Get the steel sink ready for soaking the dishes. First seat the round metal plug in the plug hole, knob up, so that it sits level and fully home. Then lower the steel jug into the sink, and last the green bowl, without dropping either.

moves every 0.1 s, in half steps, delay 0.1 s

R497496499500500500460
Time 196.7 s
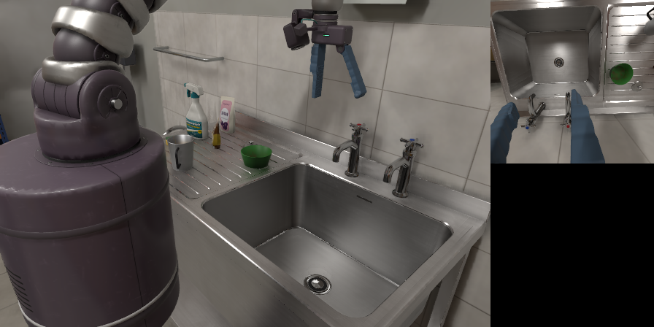C525 R552562497501600500426500567116e510463460

R493498509500500500460
R485506523502500499460
R474516546504498499460
R462522567506496498460
R455528582508494497472
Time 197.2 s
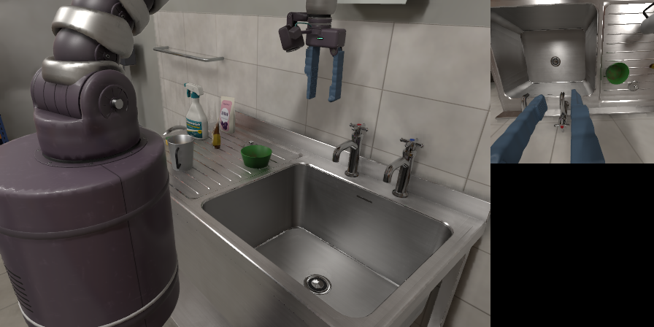C525 R548565505501600502425499566053e508465464

R451532588514492497500
R450534590518492496500
R452532590518490496500
R450530592518490498500
R452530592520490497500
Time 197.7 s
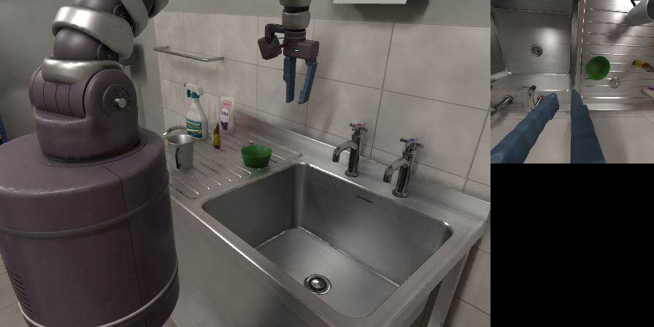C525 R535574530503599513420494559031e500472476

R452530592521490494500
R450530590519490495500
R450530590519490495500
R452532590520490497500
R454530589520490497500
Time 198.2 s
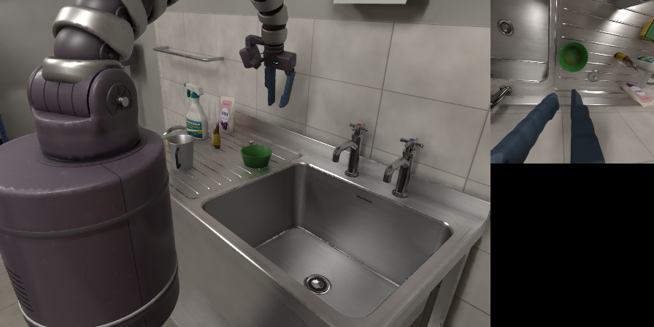C525 R521584556504596529414489550031e492481486

R454530589519490495500
R452530592519490495500
R452530590520490497500
R453530587518492498500
R459528581514494497500
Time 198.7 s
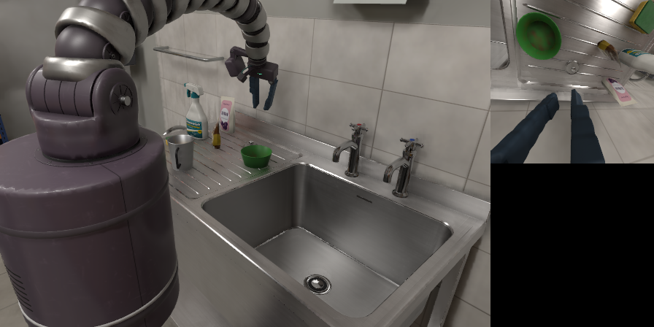C525 R508593581503590543410484540031e484495497

R464520566509496497500
R474514546
R487506524
R498502505
R502494499504500501500
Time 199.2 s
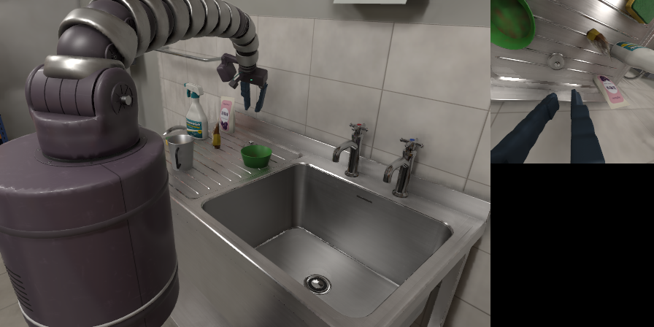C525 R501598594503589546408484537031e478510505

hold
hold
R499502496e494516500
R499512496e493526505
R501526497e499538503
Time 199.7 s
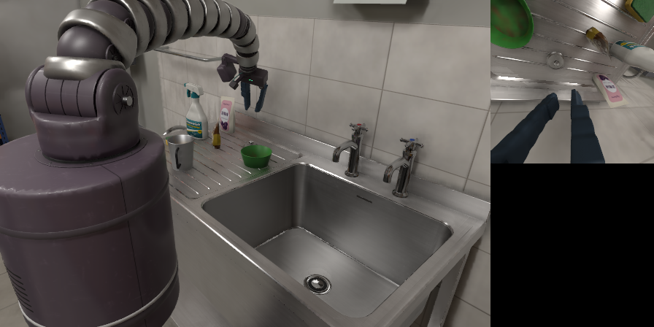C525 R501599595502588548409483536031e477510505

R503534497e501544502
R501534497e501544502
R499528498e501538502
R499520498e503532501
R501524496e501536502
